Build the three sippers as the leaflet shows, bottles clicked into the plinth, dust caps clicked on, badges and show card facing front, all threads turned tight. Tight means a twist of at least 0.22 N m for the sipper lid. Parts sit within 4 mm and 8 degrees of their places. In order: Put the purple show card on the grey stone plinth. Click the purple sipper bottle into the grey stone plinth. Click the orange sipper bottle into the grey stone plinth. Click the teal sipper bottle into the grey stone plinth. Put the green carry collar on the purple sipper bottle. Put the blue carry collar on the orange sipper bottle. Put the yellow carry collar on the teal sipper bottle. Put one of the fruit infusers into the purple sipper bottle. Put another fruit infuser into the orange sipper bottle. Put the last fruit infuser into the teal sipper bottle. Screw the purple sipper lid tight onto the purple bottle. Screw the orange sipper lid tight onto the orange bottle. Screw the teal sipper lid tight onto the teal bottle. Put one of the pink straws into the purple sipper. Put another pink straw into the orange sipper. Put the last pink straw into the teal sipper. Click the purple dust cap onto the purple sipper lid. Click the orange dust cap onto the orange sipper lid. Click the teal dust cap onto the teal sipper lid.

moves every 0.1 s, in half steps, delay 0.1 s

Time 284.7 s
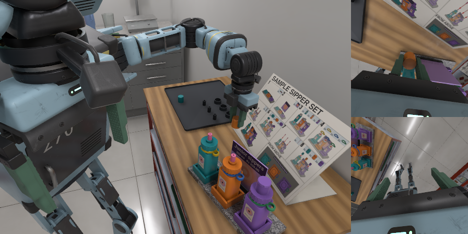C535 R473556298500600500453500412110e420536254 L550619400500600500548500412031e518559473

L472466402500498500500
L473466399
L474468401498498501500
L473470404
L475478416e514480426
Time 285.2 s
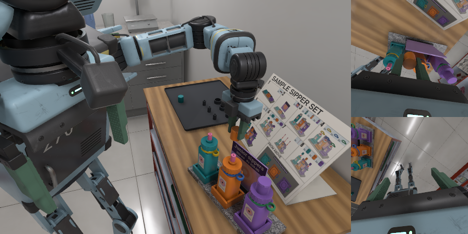C535 R473556298500600500453500412110e420536254 L543612377500600500550500413031e525554451

L480488430e508484437
L487496448e505492453
L491500464
L494504480500498500500
L496502488
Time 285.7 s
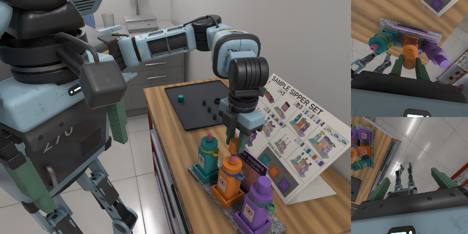C535 R473556298500600500453500412110e420537254 L540610363500600500550500414031e527552440

hold
hold
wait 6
L500512500
L500524500
L501532502
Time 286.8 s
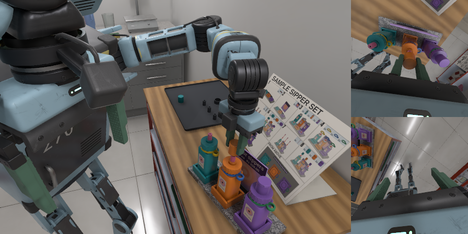C535 R473556298500600500453500412110e420537254 L539613363500600500550500414031e527553439

L503532501
L500530500
L500522500
L500514500
L500508500
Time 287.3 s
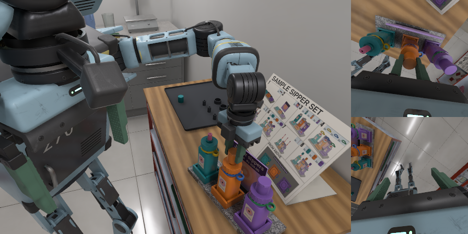C535 R473556298500600500453500412110e420537254 L540619363500600500550500414031e528557439

hold
hold
hold
L500506500
L500512500
L500516500
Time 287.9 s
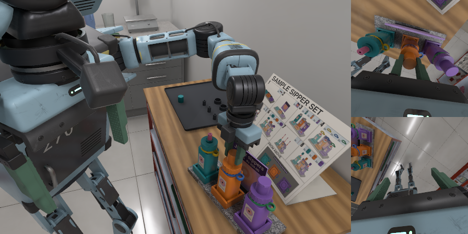C535 R473556298500600500453500412110e420536254 L540620363500600500550500414031e528557439

L500522500
L500524500
L500524500
hold
hold
L500514500
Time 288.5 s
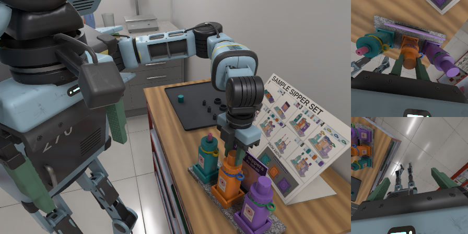C535 R473556298500600500453500412110e420537254 L540621363501600500550500414031e528557438

L498504501
L500500500
L500498500
hold
hold
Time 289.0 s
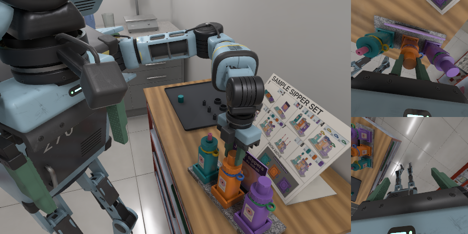C535 R473556298500600500453500412110e420537254 L540621363501600500550500414031e528557439

hold
L500500500
L500500500501500502512
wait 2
L498502501
hold
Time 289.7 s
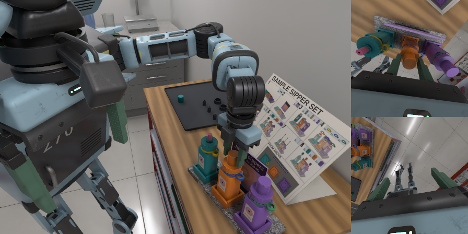C535 R473556298500600500453500412110e420537254 L540621363500600500550500414043e528557439

hold
hold
L500488500e498488501
L500476500e497482504
L501466502e497480504
L498464510500500500505
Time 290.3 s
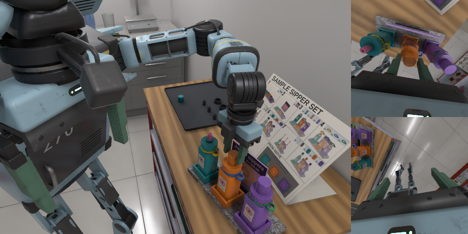C535 R473556298500600500453500412110e420537254 L540616363500600500550500414043e527555439

L492466533
L486476561
L482496588
L479514603
L477526608
